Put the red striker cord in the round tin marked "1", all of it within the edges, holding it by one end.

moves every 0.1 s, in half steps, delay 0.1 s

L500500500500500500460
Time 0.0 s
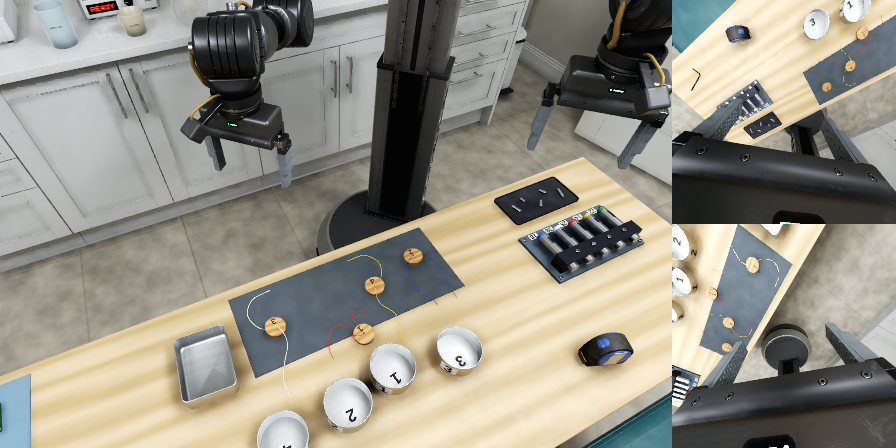C550 R466623381500600500406500535110e477592454 L585602367500600500406500534110e637520394

R492500502496500501500 L491506496493498504460
R482500504491500504500 L479514490484494510460e513496505
R462500512485500505500 L455530481475488516460e504504501
R441498523479500508500 L428544470469484517460e479524490
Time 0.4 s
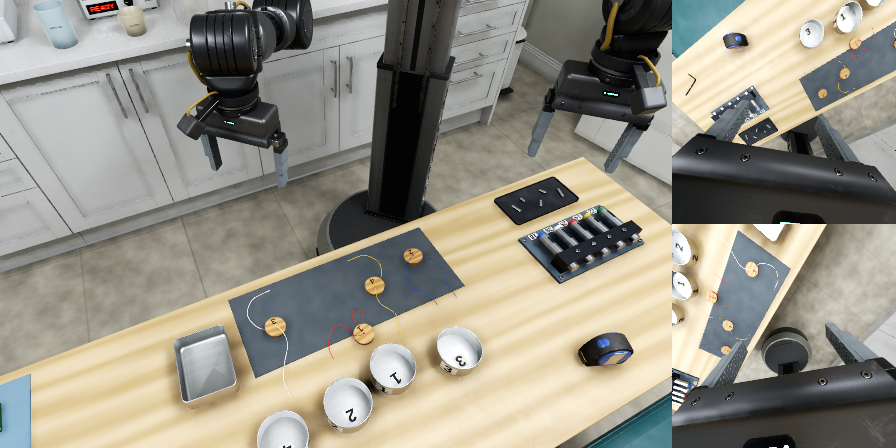C550 R463623381498600494406500534110e476595456 L581606365494599490405498530079e638520395

R424498526477500509500 L407552465468482515460e457550480
R416500526477500509500 L398552460468480515460
R416502526477500507500 L395546457470478514468
R420500527477500509500 L395536457470478512500
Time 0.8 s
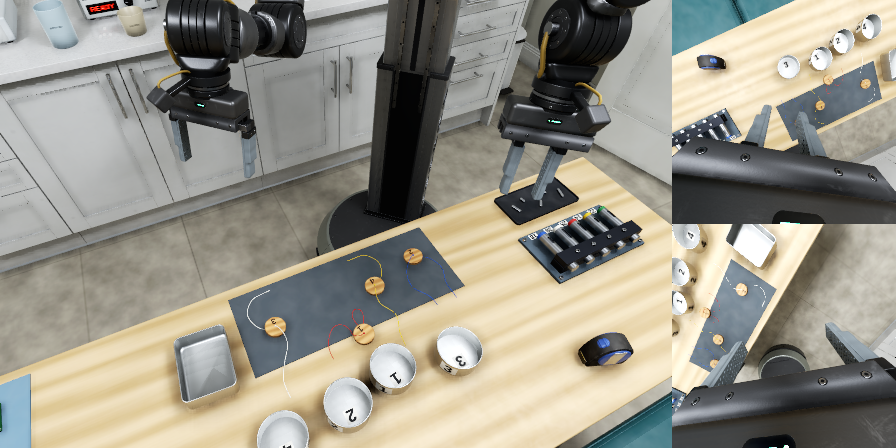C550 R446623387492597477406500535110e470604465 L561616357488594468402493518021e626530390

R424498526477500509500 L395526459471480510500
R422496527475500509500 L393518459473480510500
R422498529475500509500 L393506457475480507500e393544498
R420498527477500509500 L391498458476480503500e385560508
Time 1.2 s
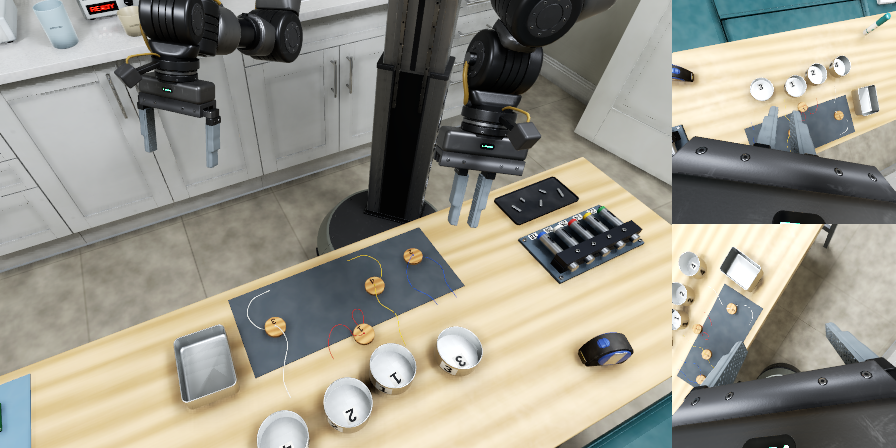C550 R430622392486591461406500534110e468610474 L540620348488585449401489505018e605539388

R420498527477500509500 L393488459482480500500e377548516
R422498527477502509500 L396480463485482499500e376530522
R436498524479502508500 L396468463491484498500e366510532
R455498518487500507500 L399464466501486496500e358486542
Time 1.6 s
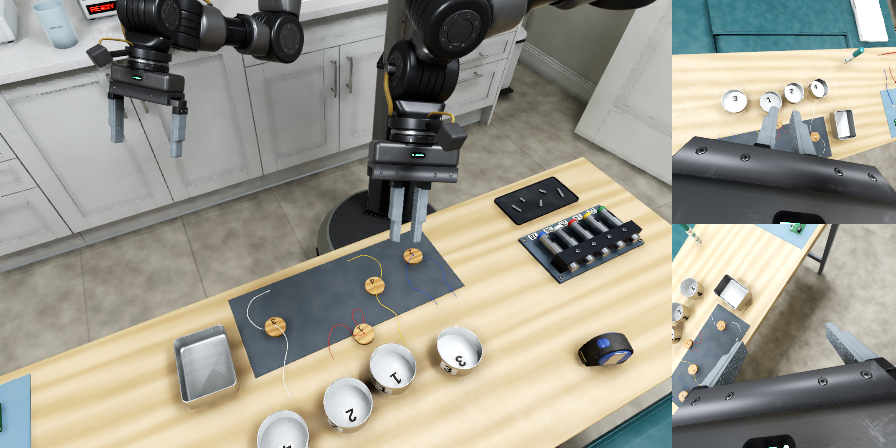C550 R415622398481583448406500535110e468613479 L518616340496580440401490493018e580545392

R477498509493500504500 L417464475505488497500
R492498502 L444470485504492497500
L465478489502494498500
L473482489504496497500
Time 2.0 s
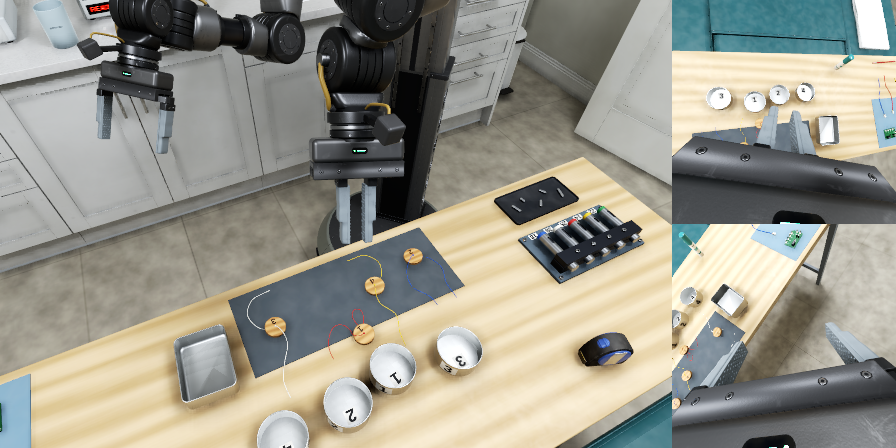C550 R411622399480581445406500534110e469613479 L505610336502582443401492486018e558541401

L469476488502496500500
L460468486e415488563
L462484496500500498500e439498548
R498500502 L477504505503500493500e493518508
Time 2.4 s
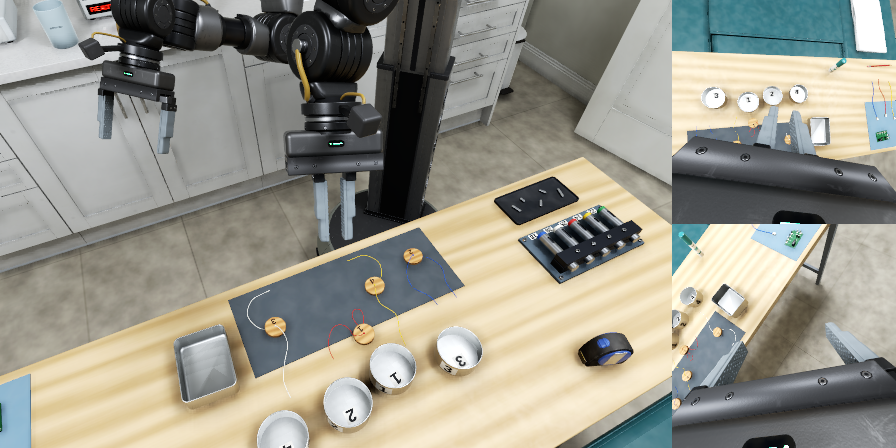C550 R411622399480581445406500535110e469613479 L498606333503583444401493484018e543539412

L495498497505494493500e530530477
L507484486505490495500e518516490
L502486489505494495500e488494511
L494494499503498495500e479486517
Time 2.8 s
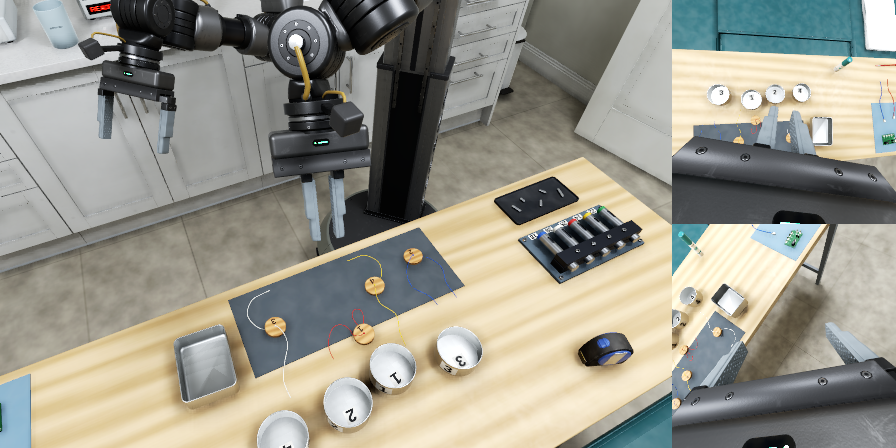C550 R412622398479581445406500534110e469613479 L498605332509585448402498480018e545541411

Le489494508
hold
L500500498
L503500495500500500500
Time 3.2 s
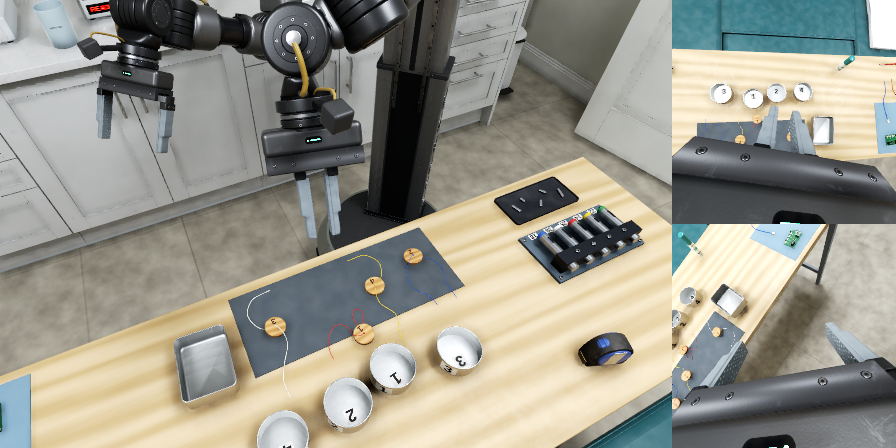C550 R411622399480581445406500535110e469613479 L496604333511585448402500480018e543541412

hold
hold
R496500503
hold
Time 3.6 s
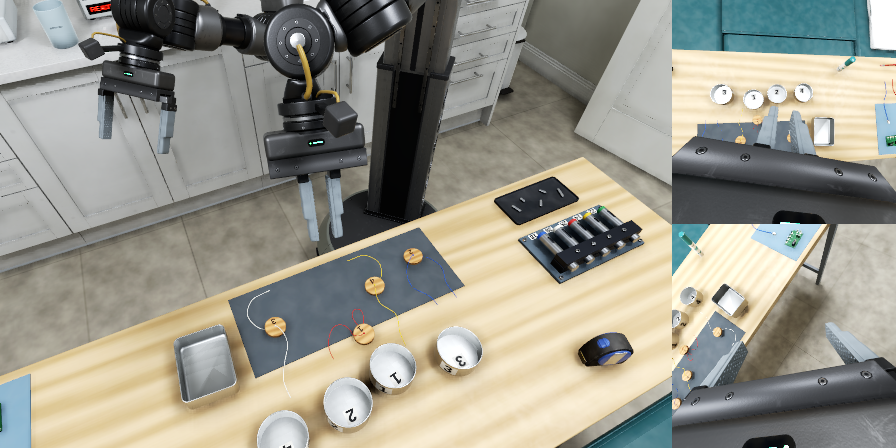C550 R412622399480581445406500535110e469613479 L497604333511585448402500480018e543541412

hold
R502502500 L502502500
R502508500e500508498 L502508500e500508500
R500516500e497518496 L500516500e500518500
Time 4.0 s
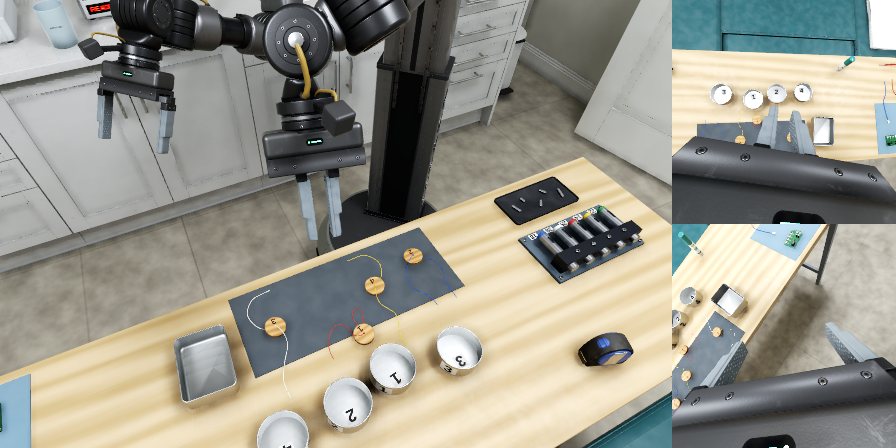C550 R412622399480581445406500534110e469613479 L497605333511585448402500480018e543541412

R498524500e499526496 L500524500e500526500
R500532500e500532498 L500532500e500532500
R502540500e500540500 L500540500e500540500
R502548500e500546502 L502548500e500546500
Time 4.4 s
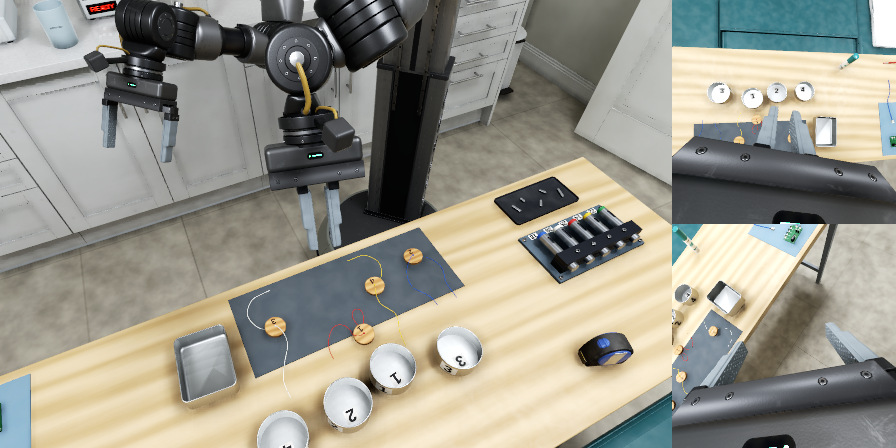C550 R412629399480581445406500535110e468620479 L497612333511585448402500480018e543548412

R500554500e499548506 L502554500e500552500
R500554500e499548506 L500554500e500552500
R500546500e498544502 L498546500e500548500
R500542500e500542500 L498540500e500542500
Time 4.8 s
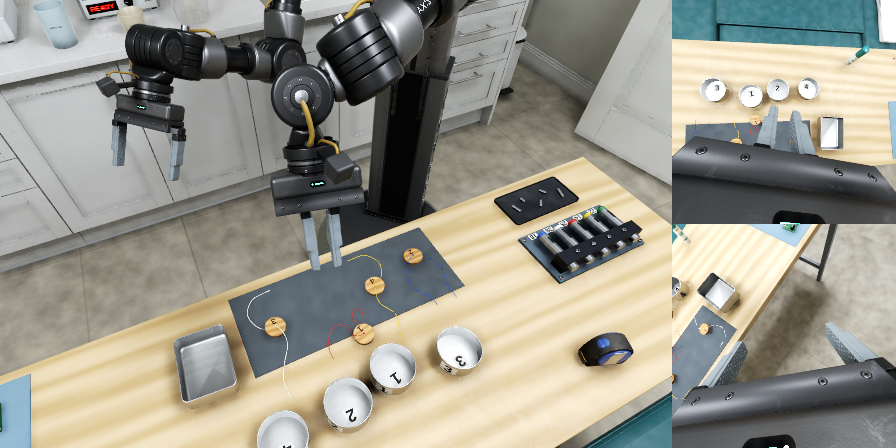C550 R412640399480581445406500534110e468630480 L497623333511585448402500480018e543559412

R500540500e500542500 L500540500e500542500
R500542502e500544500 L502544500e500542500
R500544502e500544500 L502546500e500544500
R500542500e500544500 L500542500e500542500
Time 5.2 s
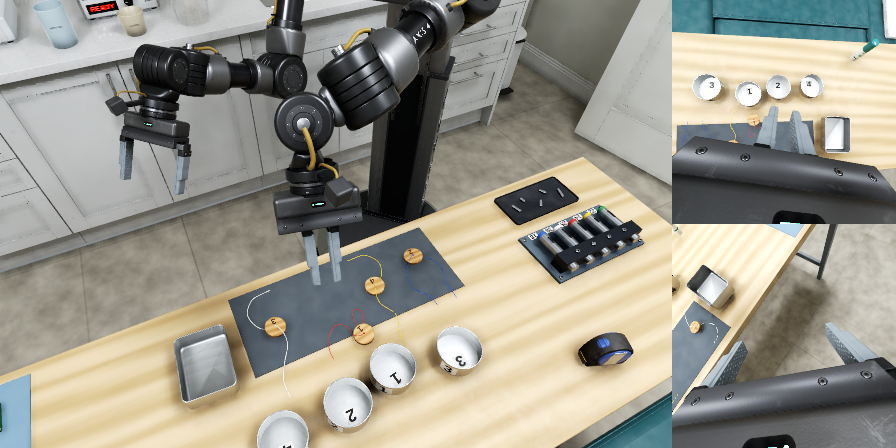C550 R412649399480581445406500535110e468639480 L497632333511585448402500480018e543568412

R500540500e500542498 L498538500e500540500
R500542500e500542500 L500540500e500542500
R500542500e500544500 L500542502e500544500
R500544500e500544500 L500546502e500546500
